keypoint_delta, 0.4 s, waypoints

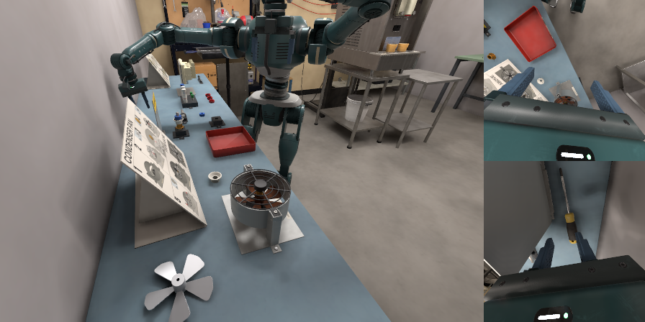R -475 370 1009, 11 98 13, -90 16 -41, 42. L 100 128 811, 0 100 0, 92 0 -39, 110. Base. Camera 508, 0 56 83, 100 0 0

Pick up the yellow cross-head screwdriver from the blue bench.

R500544501500500500500499500 L500500500 B500500500
